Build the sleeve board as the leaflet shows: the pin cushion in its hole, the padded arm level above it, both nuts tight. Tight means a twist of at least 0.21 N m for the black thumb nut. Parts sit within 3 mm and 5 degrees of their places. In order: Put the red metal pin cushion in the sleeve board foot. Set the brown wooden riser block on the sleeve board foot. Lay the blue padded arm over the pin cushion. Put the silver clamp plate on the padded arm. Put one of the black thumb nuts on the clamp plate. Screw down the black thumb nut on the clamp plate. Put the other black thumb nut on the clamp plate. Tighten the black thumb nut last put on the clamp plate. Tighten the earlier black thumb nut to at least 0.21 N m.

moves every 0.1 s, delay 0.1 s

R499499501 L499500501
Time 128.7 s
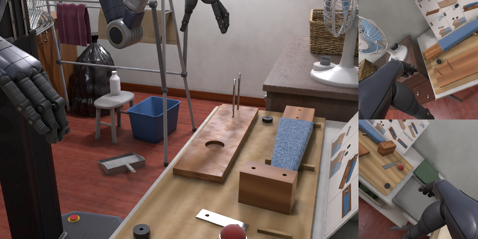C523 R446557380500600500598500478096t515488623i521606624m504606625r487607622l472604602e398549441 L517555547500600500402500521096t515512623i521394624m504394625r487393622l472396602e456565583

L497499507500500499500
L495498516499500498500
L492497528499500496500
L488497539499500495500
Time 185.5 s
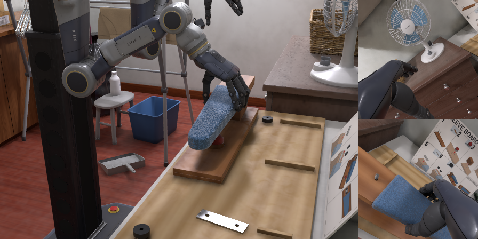C523 R528591491502600506595500469074t515503625i521595627m504590626r487589622l473590609e437580511 L538559618532594488412534533096t515512623i521394624m504394625r487393622l472396602e469580602

Rt500498500i500503500m500504500r500505500l500504499
R499498500t500490499i500503499m500509500r500510500l499509496
R499492501t500487498i500506498m500511500r500510500l500508496
R499485501t500490499i500506498r500509500
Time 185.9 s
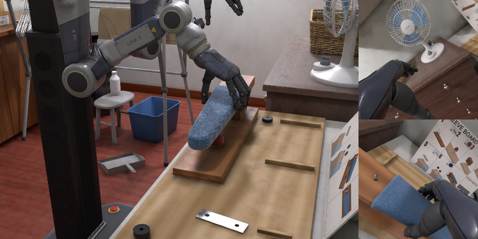C523 R528589491502600506595500469091t515494624i521601626m504600626r487599622l473595607e438579511 L538559618532594488412534533096t515512623i521394624m504394625r487393622l472396602e469580602

R498479500t500496500i500504499l499507497
R498476500i500502499
R499479500
R499485500i500499500
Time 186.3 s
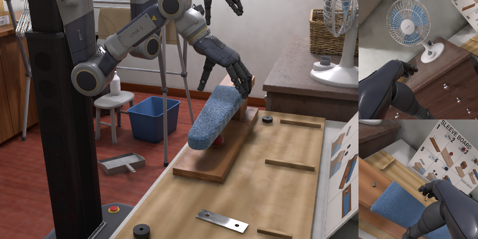C523 R527580491502600506595500469096t515490624i521603625m504603626r487604622l472601604e445579512 L538559618532594488412534533096t515512623i521394624m504394625r487393622l472396602e469580602

R499491500i500501500
hold
hold
hold
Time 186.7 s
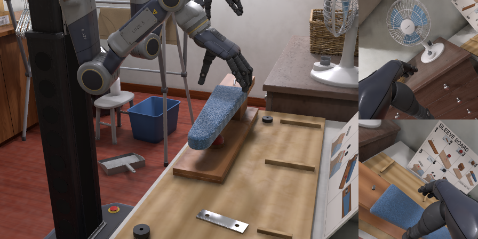C523 R527578491502600506595500469096t515490624i521603625m504603626r487604622l472601604e447578512 L538559618532594488412534533096t515512623i521394624m504394625r487393622l472396602e469580602

hold
hold
R500500501
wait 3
Rm500499500
Ri498501500m500483498r500492500l500499500
Rt499499499i496501499m500456485r501466495l501480506
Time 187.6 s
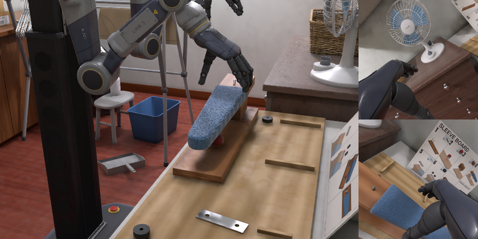C523 R528578491502600506595500469096t515490624i521603625m504603626r487604622l472601604e447578512 L538559618532594488412534533096t515512623i521394624m504394625r487393622l472396602e469580602

Rt500498499i495502499m502445461r502440469l505451496
Rm502461454r502449450l506442469
Rt500498500m502484466r502474455l504462450
Rr501495474l501489462
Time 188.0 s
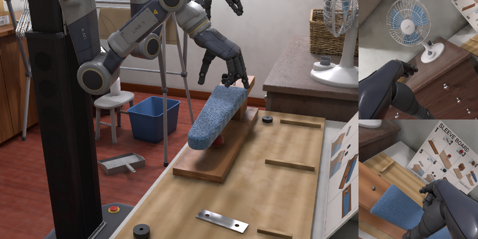C523 R528578491502600506595500469071t515489623i516605624m506545583r489541583l479541589e447578512 L538559618532594488412534533096t515512623i521394624m504394625r487393622l472396602e469580602

Rm500499495l500502484
Rm500500498r500500496l500501496
R498496496t500508502i499492502l500500497e505498504
R498491490t500512502i499489502
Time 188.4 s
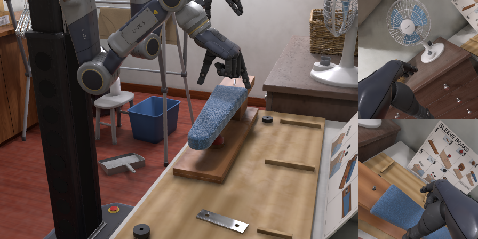C523 R528578491502600506595500469072t515488623i516606624m506543575r490540567l478539562e447578512 L538559618532594488412534533096t515512623i521394624m504394625r487393622l472396602e469580602

R498491482500505500500t500513501i500489501
R497494474500514501500t500510498i500489495
R496499466499522501500t500509493i500490491
R495502460499529501500t500511486i501487482
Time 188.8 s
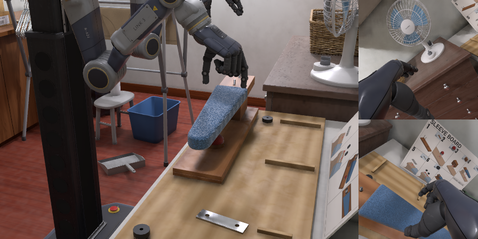C523 R527575484502600506592501460050t515502624i515591625m506544574r490540567l478539560e451577513 L538559618532594488412534533096t515512623i521394624m504394625r487393622l472396602e469580602

R495505453499532501500t501511484i501489486
R495506448499533501500t501511488i501491492
R494507446499533501500t499507497m500500499r500500499l501500499
R494507445499533501500t499501498m501500500
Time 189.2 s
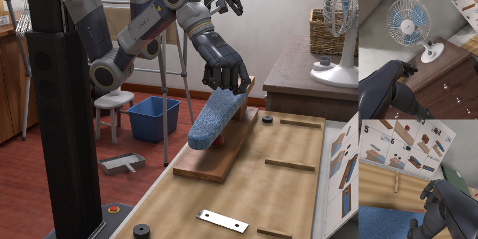C523 R525577464502600504565502424029t516516608i516576608m506544574r490540567l478539560e456575513 L538559618532594488412534533096t515512623i521394624m504394625r487393622l472396602e469580602

R495507444499533501500t500503499i500497499m501500500
R495507444499533501500t502511496i502489496m500500498r500501498l500501498
R495508444499534502500t500502499i500498499m499500500r500501500l500501500
R495508445499534502500t500498500i499504501r500500501l500500501
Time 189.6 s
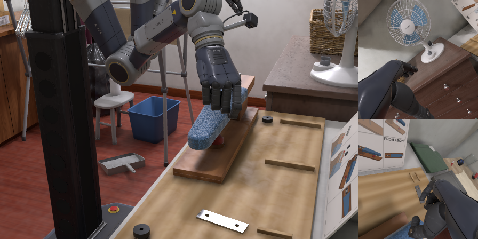C523 R523581437502600503514503401016t517525606i518567605m507544573r490540565l479539558e472568507 L538559618532594488412534533096t515512623i521394624m504394625r487393622l472396602e469580602

R495510448498533501500
R495514452498533501500m500500501
R496522458498529501500
R496531464499522501500
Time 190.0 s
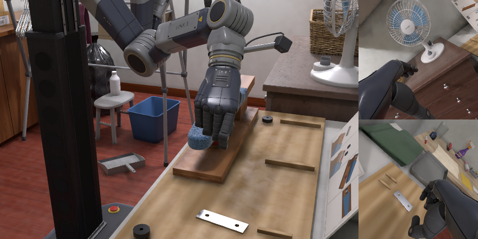C523 R522586417501600502470502405023t516520606i516573607m506544574r490540566l479539560e481560499 L538559618532594488412534533096t515512623i521394624m504394625r487393622l472396602e469580602

R497538473499514500500
R498541484
R499537492
R499528498
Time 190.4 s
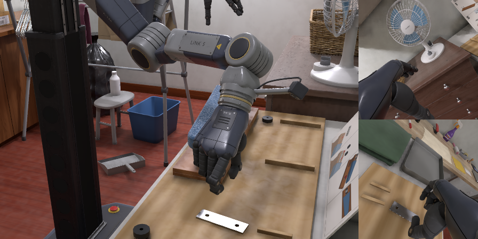C523 R521603405500600501449500414023t516520606i516574607m506544574r490540566l479539560e483556488 L538559618532594488412534533096t515512623i521394624m504394625r487393622l472396602e469580602

R499517501
R499507501
hold
hold
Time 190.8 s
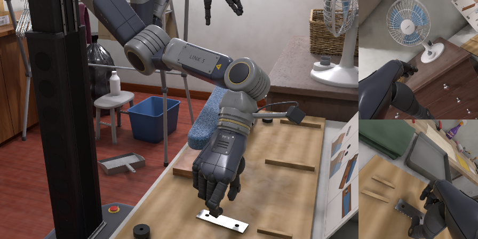C523 R521610404500600500450500414023t516520606i516574607m506544574r490540566l479539560e482557488 L538559618532594488412534533096t515512623i521394624m504394625r487393622l472396602e469580602

R500508501
R500518502
R500520501
R499517501
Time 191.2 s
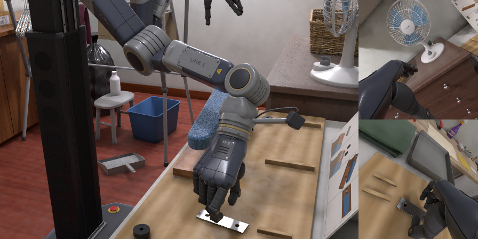C523 R521613405500600500450500414023t516520606i516574607m506544574r490540566l479539560e482557487 L538559618532594488412534533096t515512623i521394624m504394625r487393622l472396602e469580602

R499509500
R499503501
hold
hold
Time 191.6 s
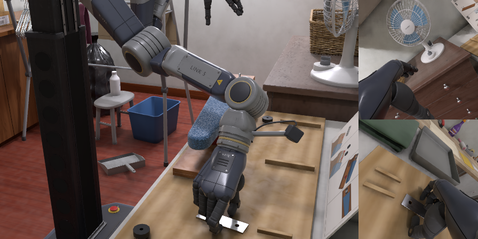C523 R521618405500600500449500414023t516520606i516574607m506544574r490540566l479539560e481557486 L538559618532594488412534533096t515512623i521394624m504394625r487393622l472396602e469580602

R499499500t501504500i501496500
Rt501505500i501495500
hold
Ri500495500
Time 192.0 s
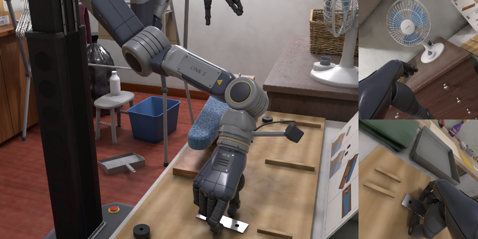C523 R521618405500600500450500414019t517523606i517571607m506544574r490540566l479539560e481557486 L538559618532594488412534533096t515512623i521394624m504394625r487393622l472396602e469580602

Rt500502500i500495500
Ri500495500
Rt500503500i500501500
Rt500503500i500501500
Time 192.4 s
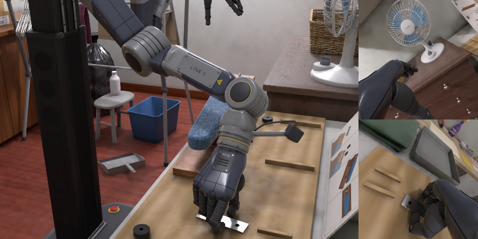C523 R521618405500600500450500414013t517527606i517566608m506544574r490540566l479539560e481557486 L538559618532594488412534533096t515512623i521394624m504394625r487393622l472396602e469580602

Rt500500499i500498499m500500499r500500499l500500499
Rt500502499i501495499m500500497r500500497l501500497
hold
R499499501i501495499m500500497r500500497
R499496501t500504499m500500497r500500497l501500497
